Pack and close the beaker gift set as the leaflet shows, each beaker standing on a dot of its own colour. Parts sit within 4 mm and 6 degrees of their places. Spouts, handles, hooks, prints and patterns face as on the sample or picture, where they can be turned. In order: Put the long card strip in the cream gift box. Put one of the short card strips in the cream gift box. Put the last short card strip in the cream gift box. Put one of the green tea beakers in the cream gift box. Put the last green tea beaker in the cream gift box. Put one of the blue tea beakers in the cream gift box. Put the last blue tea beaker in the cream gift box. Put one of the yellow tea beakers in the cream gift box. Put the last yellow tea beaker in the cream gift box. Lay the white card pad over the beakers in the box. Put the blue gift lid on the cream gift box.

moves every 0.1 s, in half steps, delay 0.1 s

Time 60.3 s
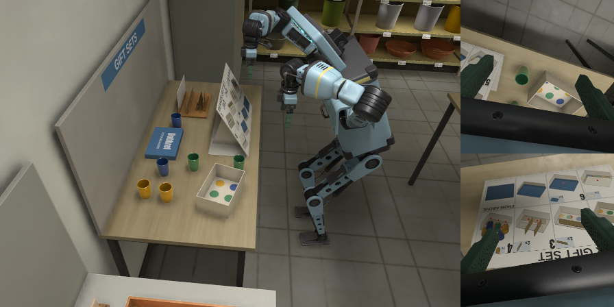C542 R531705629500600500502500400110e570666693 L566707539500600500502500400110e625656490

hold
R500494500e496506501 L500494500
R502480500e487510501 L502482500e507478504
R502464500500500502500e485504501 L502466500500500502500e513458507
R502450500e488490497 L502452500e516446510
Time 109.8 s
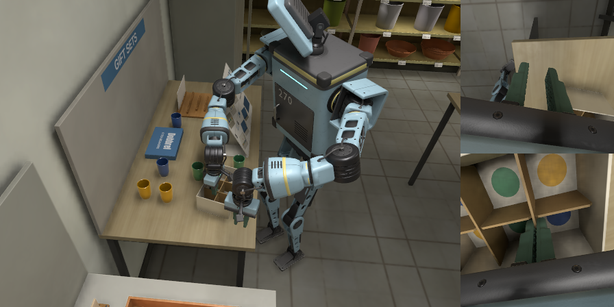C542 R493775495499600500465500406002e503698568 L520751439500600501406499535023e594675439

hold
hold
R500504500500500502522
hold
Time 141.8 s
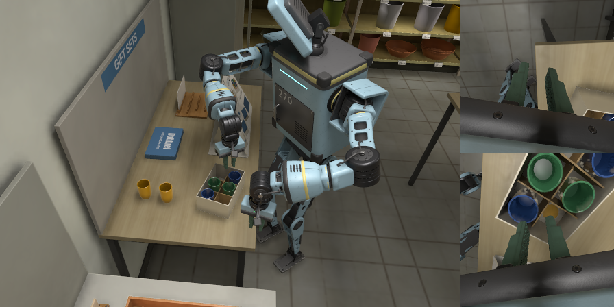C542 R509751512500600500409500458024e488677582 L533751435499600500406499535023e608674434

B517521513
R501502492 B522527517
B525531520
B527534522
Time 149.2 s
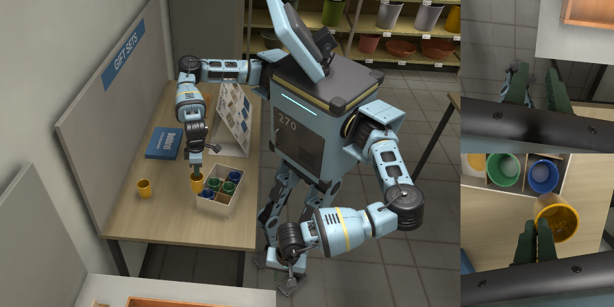C542 R483746492499600496516496401004e467672566 L550751387500600501402499521023e624674397

R587500478500462498500e509500454
R562500483498472500500e509498464
R536500491498484500500
hold
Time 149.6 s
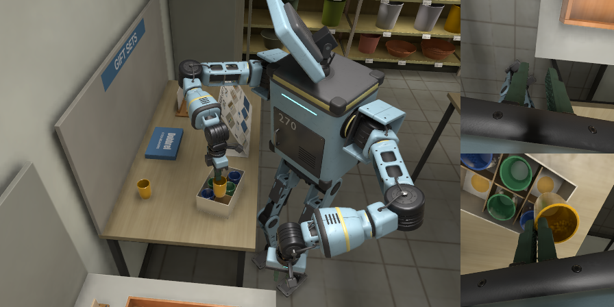C542 R500745488501600495540495409004e469672558 L550751387499600500402499521023e624674397

R502498498500498498500
hold
hold
R500522500
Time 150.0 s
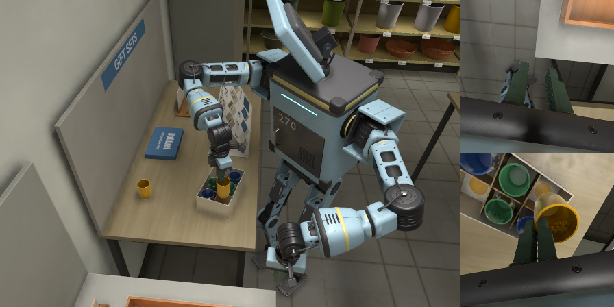C542 R500745487502600495542495409004e469672558 L550751387499600501402499521023e624674397

R500544500498500500500
R500562500
R500566500
R500570500
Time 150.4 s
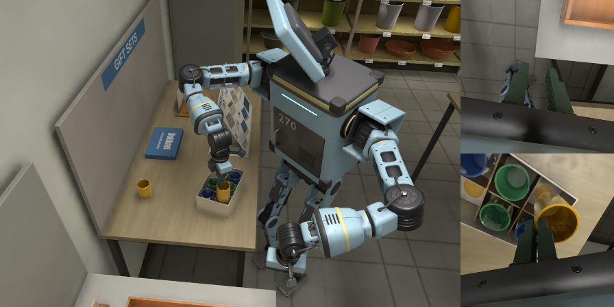C542 R500755487502600495542494409004e469679557 L550751387499600501402499521023e624674397

R500568500
R500558500
R500542500
R500522500
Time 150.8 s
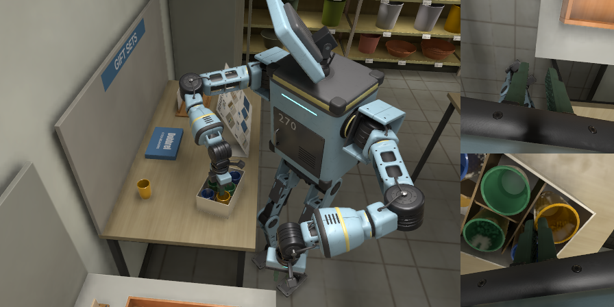C542 R500769487502600495542494409004e470686555 L550751387499600501402499521023e624674397

hold
hold
hold
R500502500500500500520
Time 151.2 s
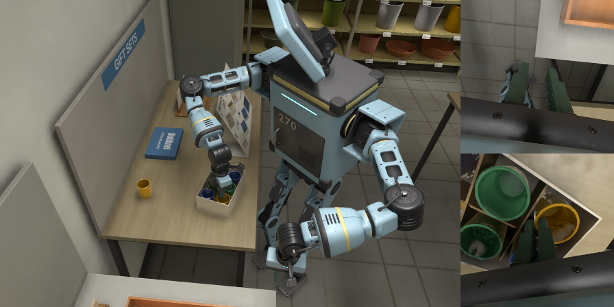C542 R500770487502600494542494409004e470686555 L550751387499600501402499521023e624674397

hold
R500502500
hold
R500496500
R500476500
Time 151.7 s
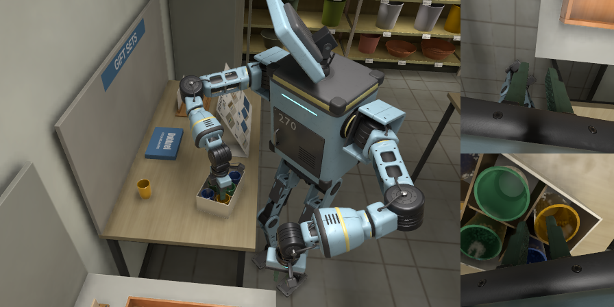C542 R500771487502600494542494409024e470687555 L550751387499600501402499521023e624674397

R494454502500502500500e496468506
R468444507500518500500
R438448513502536500500
R406464518502554500500
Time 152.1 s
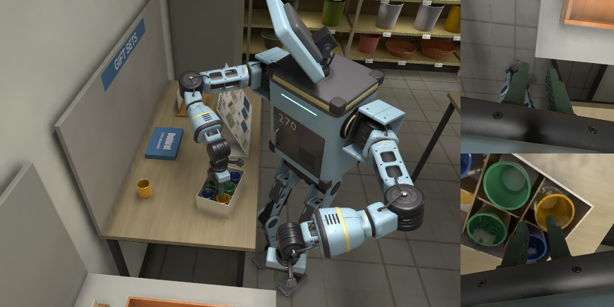C542 R496761488501600494533494406024e468680560 L550751386499600501402499521023e624674397

R383482523500566500500
R373492527500572500500
R371492527500574500500
R373494527500574500500
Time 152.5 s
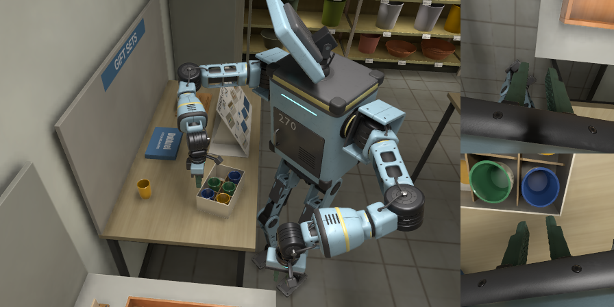C542 R471757494499600495485495401024e466679570 L550751387499600501402499521023e624674397

R371496527500574500500e500496516
R373498527502572500500
R373496525502572502500
R385502525500568502500
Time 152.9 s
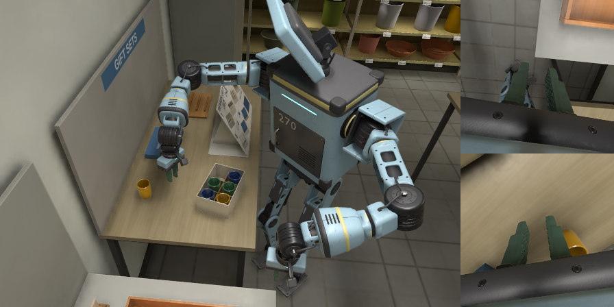C542 R444756500497600497435495424024e466680572 L550751387499600500402499521023e624674397

R397500522500560502500
R424500516500544500500
R450500509500528500500
R476500503500514502500
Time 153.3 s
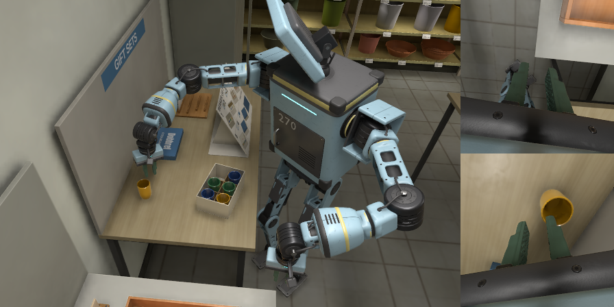C542 R424756504496600498411496455024e467682567 L550751387499600500402499521023e624674397

hold
hold
R502524500
R504546498
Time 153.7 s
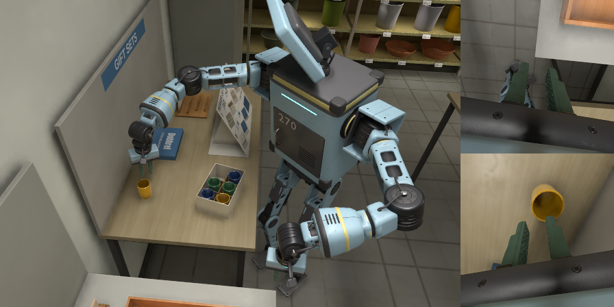C542 R422756504495600498409495458024e467683567 L550751387499600500402499521023e624674397

R504558498
R502550498
R502544500
R500534500
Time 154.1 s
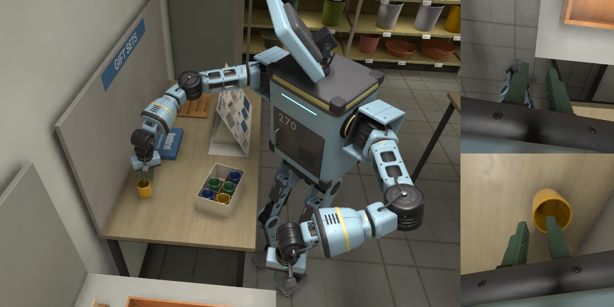C542 R423768504495600499409495458024e468689565 L550751387499600501402499521023e624674397

R500520500
hold
hold
hold
R502500500500500500476
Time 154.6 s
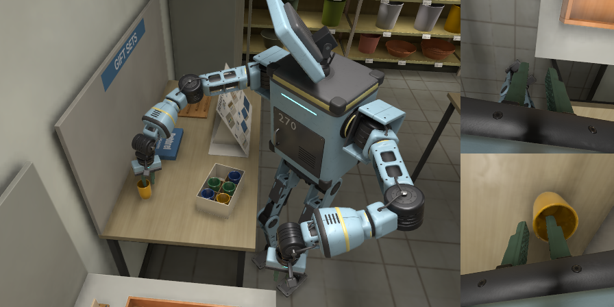C542 R423771504495600499409495458024e468690564 L550751387499600500402499521023e624674397

hold
hold
hold
hold
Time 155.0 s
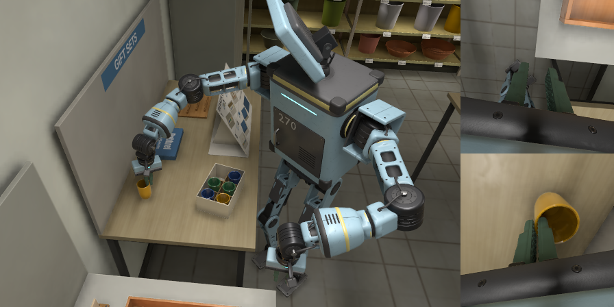C542 R423771504495600499409495458004e468690564 L550751387499600501402499521023e624674397

hold
R500488500
R498464500
R512440502500508500500
R540424507500522500500
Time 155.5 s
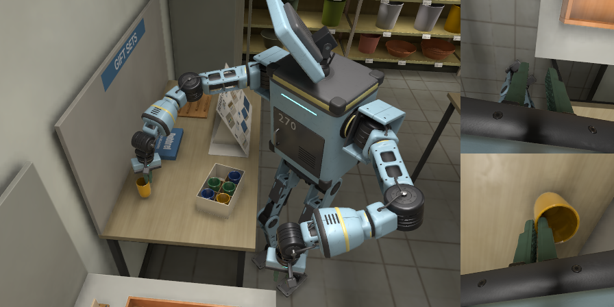C542 R424764504495600499408495460004e467686566 L550751387499600501402499521023e624674397

R570430512500540500500e493444554
R596444514500554498500e495450554
R612460517500564498500e499462550
R620466519500568498500
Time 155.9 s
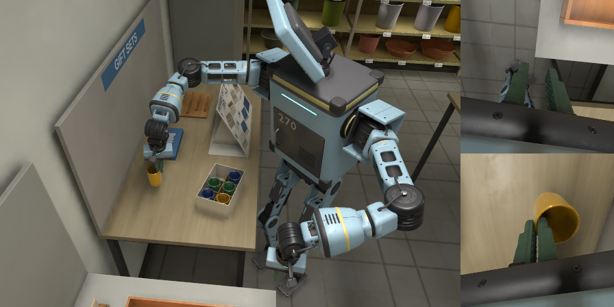C542 R443752507494600500400494496004e466676578 L550751387500600501402499521023e624675397

R622466517500570498500
R624474519500572498500
R624482519500572498500
R624488517500572498500e502486500
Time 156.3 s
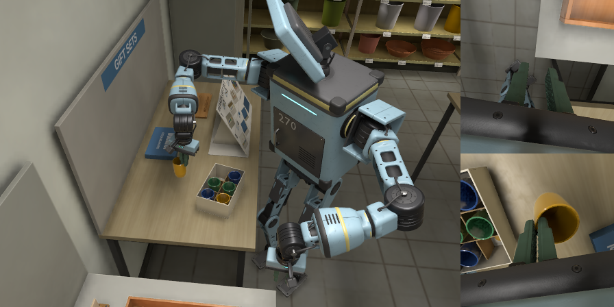C542 R468746511495600502411494546004e467672584 L550751387499600501402499521023e624674397

R622494517500572498500e500488488
R616496517502568500500
R610500517502564498500
R586498510500548498500
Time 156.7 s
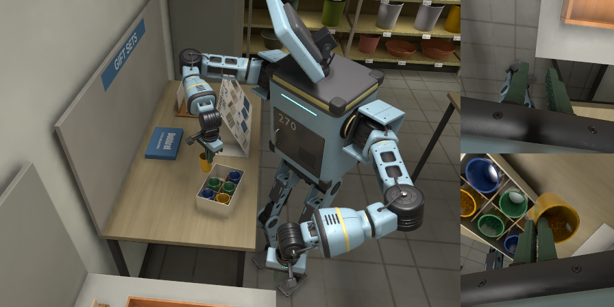C542 R493745514496600504445494583004e466670580 L550751387499600501402499521023e624674397

R560502507500534500500
R530502505500518500500
R510500502
hold
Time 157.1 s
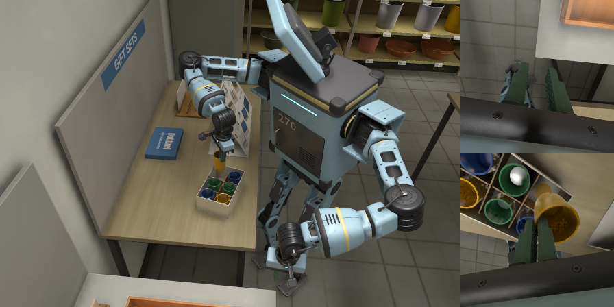C542 R501745515497600504458495591004e466671578 L550751387499600501402499521023e624674397

hold
R498522498502500500500
R498544496
R500560498502500500500e498526480
R500566500e500528482
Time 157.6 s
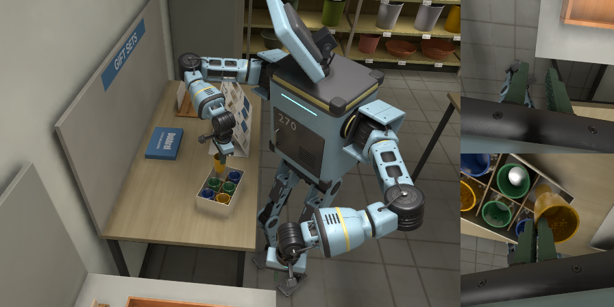C542 R501751515497600505458494591004e466675575 L550751387499600501402499521023e624674397

R500570500
R500568500
R500558500
R500542500
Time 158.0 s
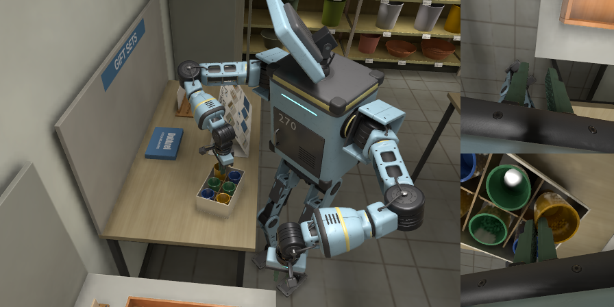C542 R501766515497600506458493591004e466683572 L550751387499600501402499521023e624674397

R500522500
hold
hold
hold
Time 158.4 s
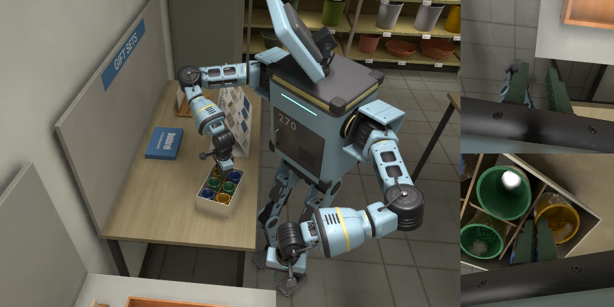C542 R501770515497600506458494591004e466684572 L550751387499600501402499521023e624674397

R500502500500500500519
hold
hold
hold
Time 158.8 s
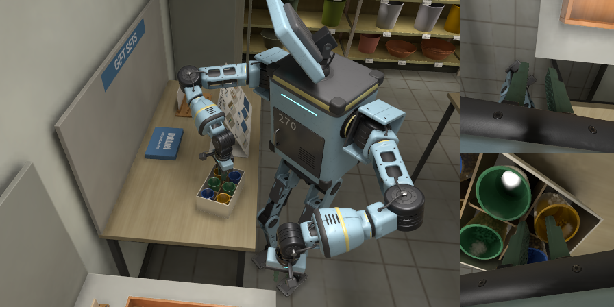C542 R501771515497600506458493591023e466685572 L550751387499600501402499521023e624674397

R500494500
R500474500
R496452504
R481434524500496500500e499456542
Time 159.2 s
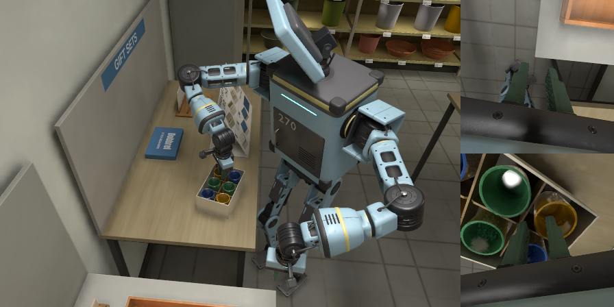C542 R501765515497600506458494591023e466682573 L550751387499600501402499521023e624674397

R465428549500490500500e500450576
R446434573500484498500e509460612
R434446590500480498500e521476637
R430450598500478500500e537486645
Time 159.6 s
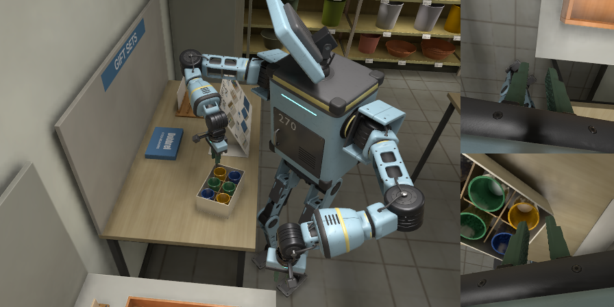C542 R490751529497600505449494586023e468673596 L550751387499600500402499521023e624674397

R434458602500476500500e549500641
R436462605498476500500e565512640
R439472613500476498500
R443476617500476500500
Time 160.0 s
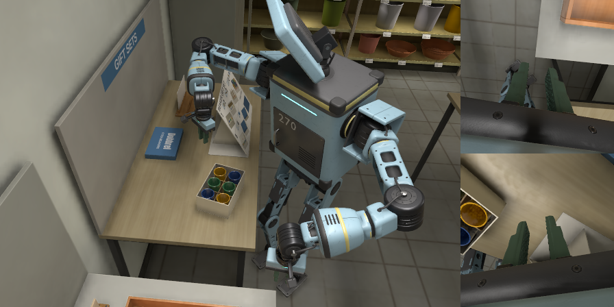C542 R476743552497600503435496576023e482676626 L550751386499600500402499521023e624674397

R449488621502476500500
R453494623500474500500
R455498625500474498500e592544574
R457500625500474498500e589544558
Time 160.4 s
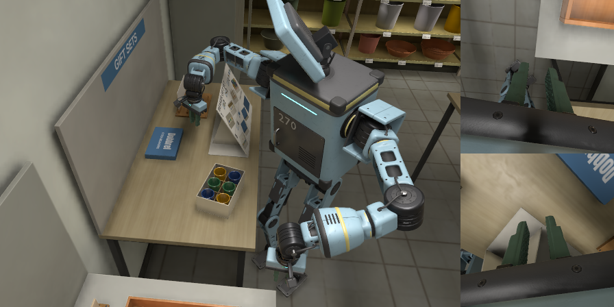C542 R466741579498600502422497562023e502684646 L550751387499600501402499521023e624674397

R459500623500476500500e581538544
R459498625502476500500e569526534
R459500625502474500500e555516523
R457498625500474500500e544508517
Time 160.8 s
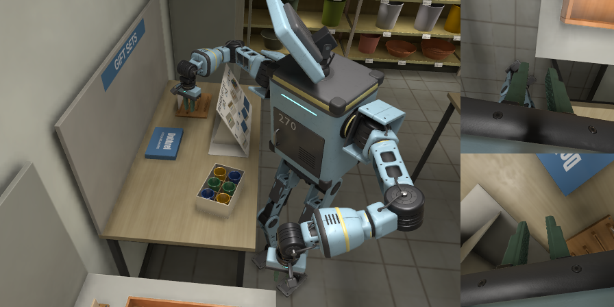C542 R458741605499600501412498547023e518691654 L550750387499600500402499521023e624674397

R457502625500476500500e532506511
R457500625502476500500e520504506
R457500625502474500500e506500502
R457498625500474500500e496494500
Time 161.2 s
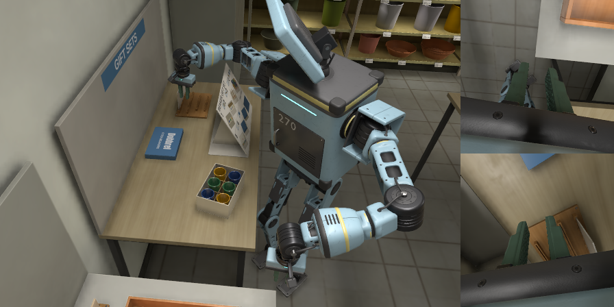C542 R450741633500600501405499531023e523692656 L550751387499600500402499521023e624674397

R457500621500476500500e482492496
R459498613502476500500e474486493
R464498601502478500500e466488489
R470500575502484500500
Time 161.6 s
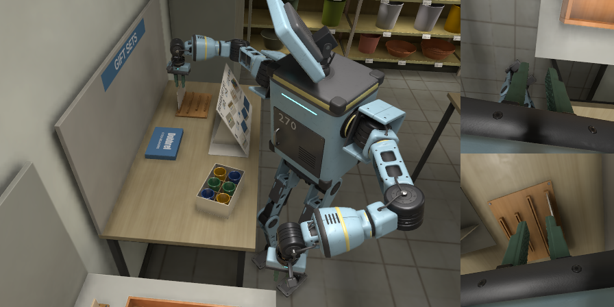C542 R442741657501600500401501514023e518690655 L550750387499600500402499521023e624674397

R479500550502490500500
R487496524
hold
hold
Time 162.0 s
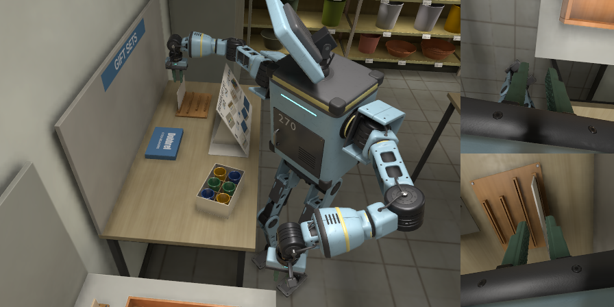C542 R440741664501600500400501510023e515688653 L550751387499600501402499521023e624675397

hold
hold
hold
R498500500
hold
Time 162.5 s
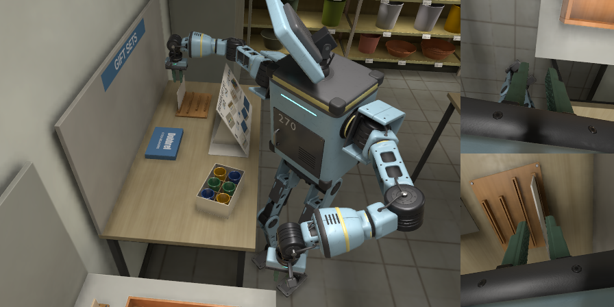C542 R439741664501600501400501510023e515688653 L550751387499600501402499521023e624675397

R498500500
hold
hold
hold
R501510522500498500500
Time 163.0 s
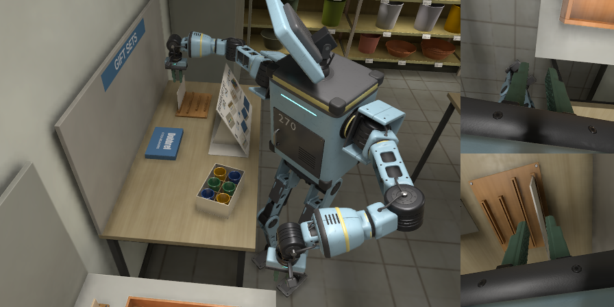C542 R439741664501600501400501510023e515688653 L550751387499600501402499521023e624675397

R505520546
R507528562
R507534564
R503540544
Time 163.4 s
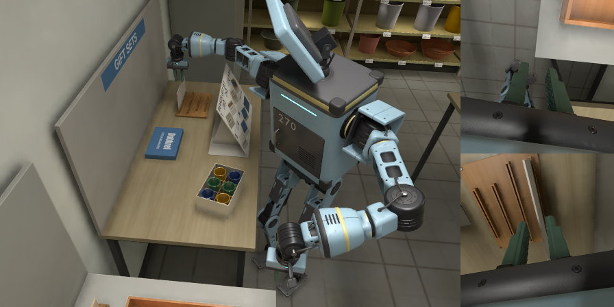C542 R441747676501600500400501509023e513688652 L550751387499600501402499521023e624675397

R501544522
R500542508e494512496
R500534502e500514496
R500520500
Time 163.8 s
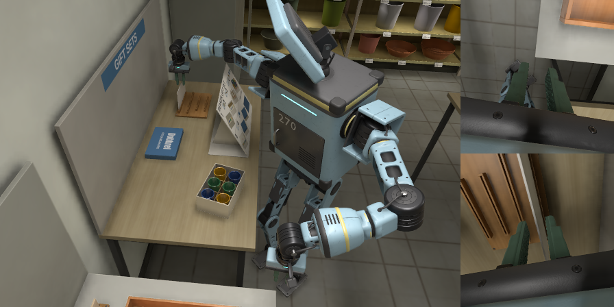C542 R441755679501600500400501509023e511690651 L550750386499600500402499521023e624674397

hold
hold
hold
R500500500
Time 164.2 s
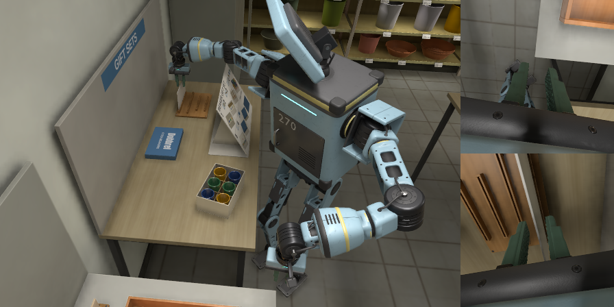C542 R441756679501600500400501509023e511690651 L550751387499600501402499521023e624674397

hold
R500500500500500500476
hold
hold
hold
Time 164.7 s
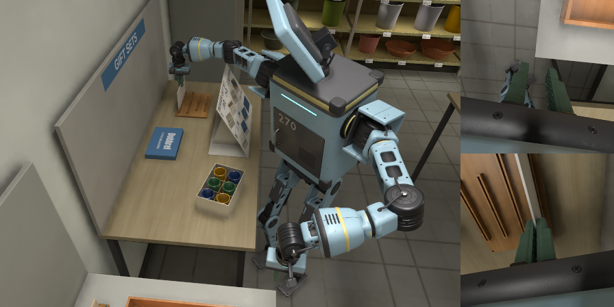C542 R441756679501600500400501509002e511690651 L550751387499600501402499521023e624674397

R500486500
R500464500
R500440492
R501420478
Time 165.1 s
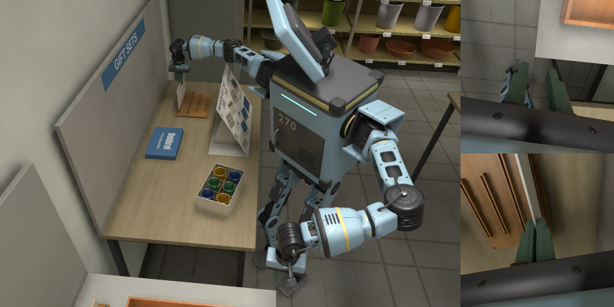C542 R441749678501600500400501509002e513688652 L550751387499600501402499521023e624674397

R503428446500502500500e524498511
R506458406500504500500
R507484380500504500500
R507496368500504500500e514510504
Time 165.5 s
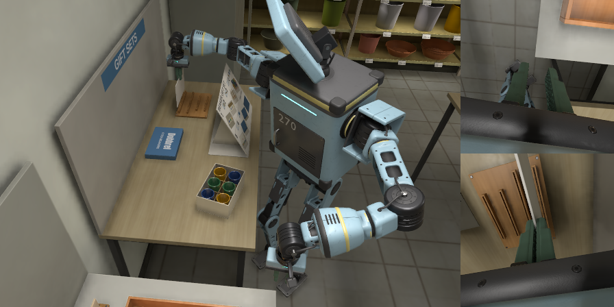C542 R441738661500600501401500511002e518688655 L550751387499600501402499521023e624674397

R507502366498506502500
R507502366
R509502368498504500500
R507502366498504500500e470498487
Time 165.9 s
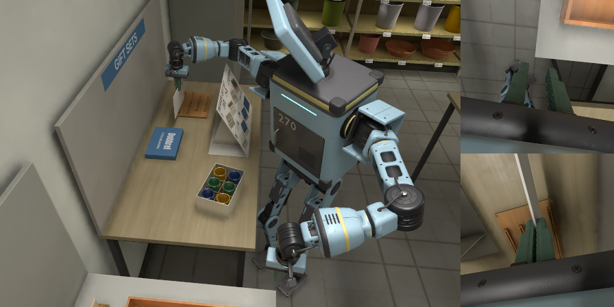C542 R443738633498600502401498514002e517688654 L550751387499600500402499521023e624674397

R511502368498506502500e466496485
R515502370500506504500e460492481
R521502370500504506500e458488479
R525502373500504508500e455486475
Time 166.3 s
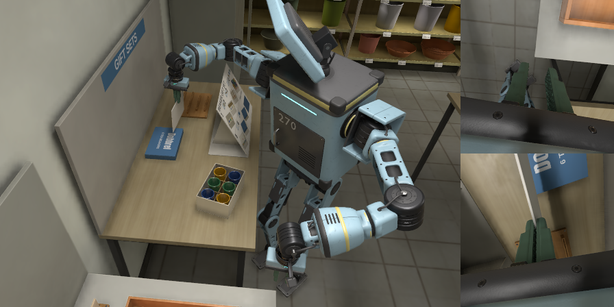C542 R446739605495600502402495518002e509687650 L550751387500600501402499521023e624675397

R529500375502506510500e449482471
R535504377502506510500
R541502379502504514500
R547504381504504516500
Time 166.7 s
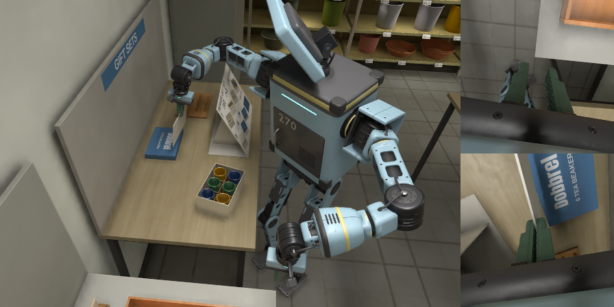C542 R453739578486599505403486521002e497682643 L550751387499600500402499521023e624674397

R553502385504506518500
R557502387504506518500
R561502389505506522500e416466392
R564502395507506524500e417464368
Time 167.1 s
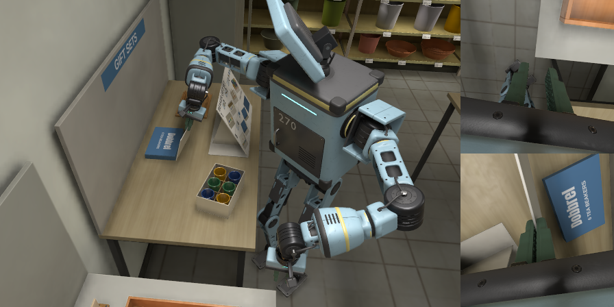C542 R465740553472596509407471524002e480676624 L550751387499600500402499521023e624674397

R568500400505506524500e428468344
R572502404507504524500e438478329
R574502406507504526500e456488309
R572502408507506526500e481498301
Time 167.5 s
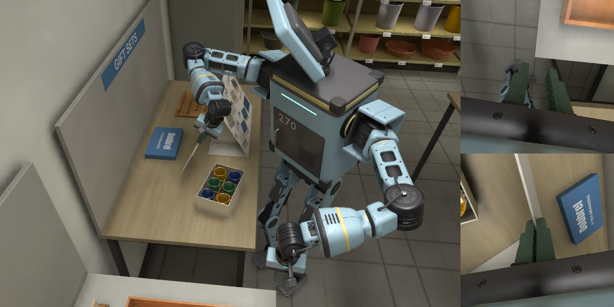C542 R480740532455588516416452525002e467671588 L550751387500600501402499521023e624674397

R572500408505506526500e507504300
R574500408507504526500
R574500408507504526500e552510315
R570498414505502524500e576482334
